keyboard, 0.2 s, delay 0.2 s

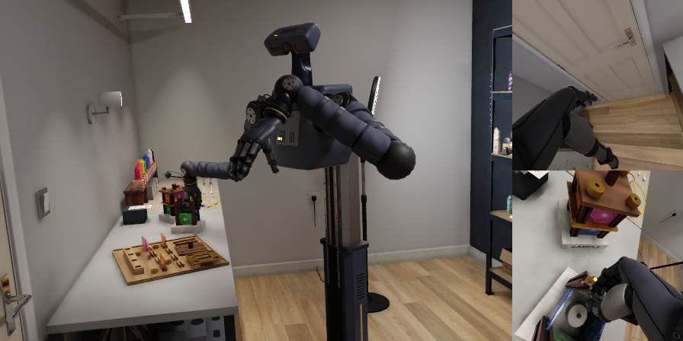R -356 540 2273, -2 97 -26, 2 26 97, 12, tips 18 29 124, 20 54 123, 5 56 122, -13 68 122, -28 70 109. L -13 189 1163, 0 100 0, 84 0 54, 96, tips 15 12 123, 21 -106 124, 4 -106 125, -13 -107 122, -28 -104 102. Base. Camera 625, -1 16 99, 100 6 0

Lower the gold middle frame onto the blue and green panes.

R> z8 index 0 2 1 middle -1 1 1
